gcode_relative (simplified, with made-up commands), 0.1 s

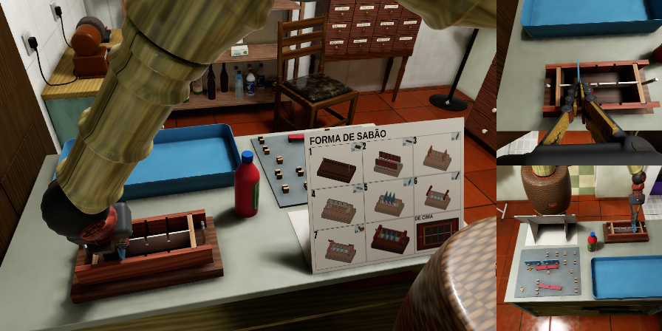R 537 518 115, 53 -12 -84, -23 -97 0, 2. Base. Camera -14 502 678, 71 -35 -61, -44 -90 1

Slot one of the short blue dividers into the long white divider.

G91 G1 X-0.2 Y-0.5 Z-3.0 A0.0 B0.0 C0.0 S0.0
